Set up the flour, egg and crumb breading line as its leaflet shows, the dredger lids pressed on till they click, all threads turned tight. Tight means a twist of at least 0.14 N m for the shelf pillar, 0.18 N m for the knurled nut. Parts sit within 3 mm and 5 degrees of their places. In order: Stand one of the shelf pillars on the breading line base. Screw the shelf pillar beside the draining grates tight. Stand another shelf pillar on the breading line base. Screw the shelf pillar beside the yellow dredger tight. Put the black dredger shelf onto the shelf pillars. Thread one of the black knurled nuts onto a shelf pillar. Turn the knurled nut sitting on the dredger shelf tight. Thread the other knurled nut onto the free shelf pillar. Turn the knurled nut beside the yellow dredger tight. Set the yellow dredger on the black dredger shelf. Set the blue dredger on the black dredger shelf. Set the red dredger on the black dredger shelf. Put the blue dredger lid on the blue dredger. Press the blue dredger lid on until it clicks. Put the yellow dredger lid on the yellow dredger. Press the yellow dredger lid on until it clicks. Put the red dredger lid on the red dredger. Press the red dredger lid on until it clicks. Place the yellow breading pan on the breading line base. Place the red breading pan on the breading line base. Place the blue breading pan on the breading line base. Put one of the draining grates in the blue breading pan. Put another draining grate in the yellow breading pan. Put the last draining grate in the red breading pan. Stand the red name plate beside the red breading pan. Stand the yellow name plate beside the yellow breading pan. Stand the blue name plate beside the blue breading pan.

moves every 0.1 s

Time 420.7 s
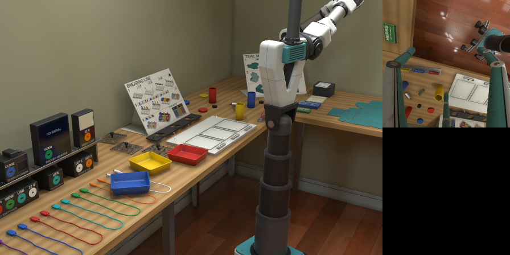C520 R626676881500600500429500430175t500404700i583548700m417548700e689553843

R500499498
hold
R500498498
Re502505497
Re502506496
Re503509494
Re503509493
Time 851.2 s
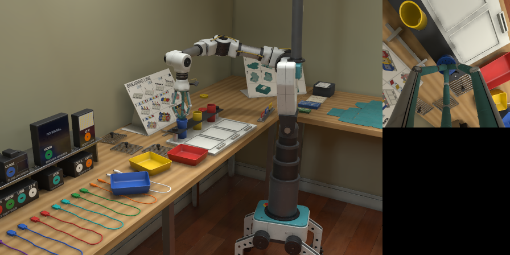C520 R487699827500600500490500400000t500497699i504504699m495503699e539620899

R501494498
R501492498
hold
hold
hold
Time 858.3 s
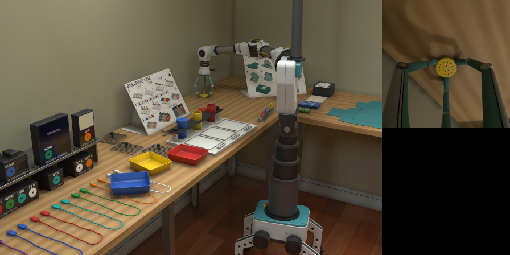C520 R520727999500600500491500400052t500467699i528516699m473516699e600640978

R501460496
R501446494i482489495m517490495
R500439486
R499437476t500513497i483489495m516491495
R498443461
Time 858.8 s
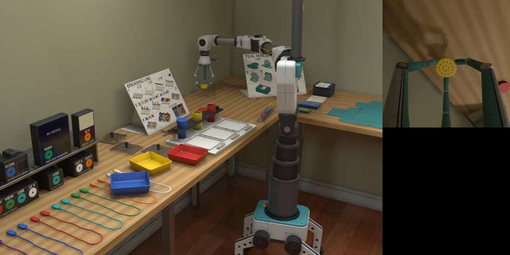C520 R519707999499600500491500400052t500466699i528516699m473516699e603632979

R497452447t500512497
R496466434t500513497i482489495m517491495
R495479425e504488499
R494489419t500516497i479488494m519489495e500491499
R494495416499500499500m520488494e494492497
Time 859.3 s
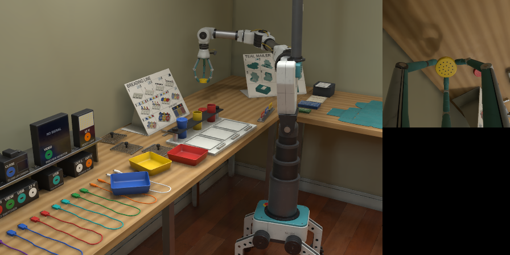C520 R517694989500600501490501400052t500466699i528516699m473516699e607625980

R494497416i479487493e489495496
R494499416t500515497i480487494m519489495e487495495
R494499417
R494499416
R494499416
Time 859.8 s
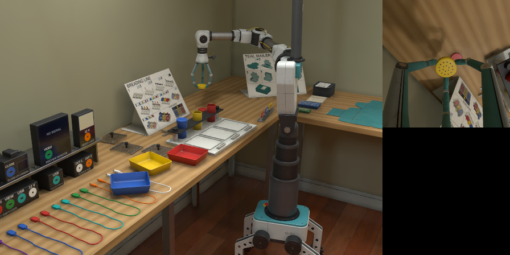C520 R515694958500600501490501400052t500466699i528516699m473516699e600622977

R494499416
R494499416t500514497i481488494m518490495e466493483
R494498417e464491480
R494498417e461490476
R494498417
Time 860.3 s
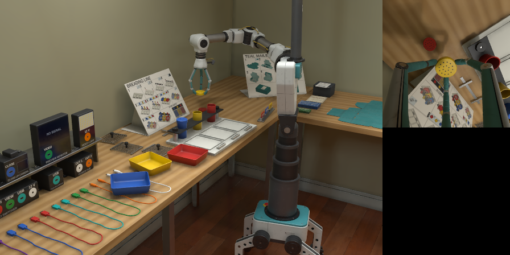C520 R512693919500600501490501400052t500466699i528516699m473516699e585618969

R495499416
R495499416t500515497i480487494m519489495
R494499416
R494499417
R494499419e459494453
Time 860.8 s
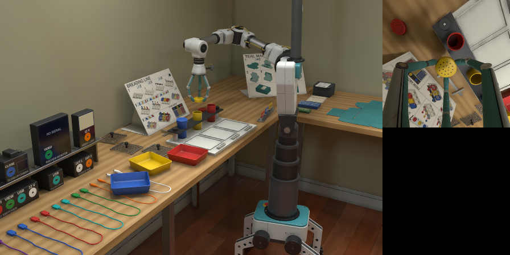C520 R509693885501600501490501400052t500466699i528516699m473516699e565615952

R495499422
R495501433
R497504449
R498506468
R500504484t500514497i481487494m518490495
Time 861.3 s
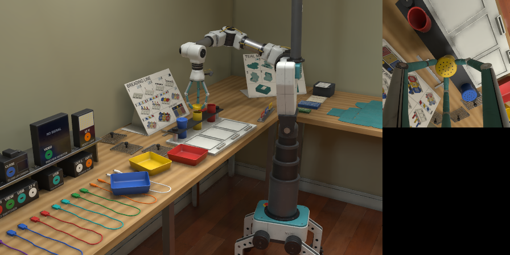C520 R507695859501600500490501400052t500466699i528516699m473516699e553614935

hold
hold
hold
Rt500515497i480487494m519489495
hold
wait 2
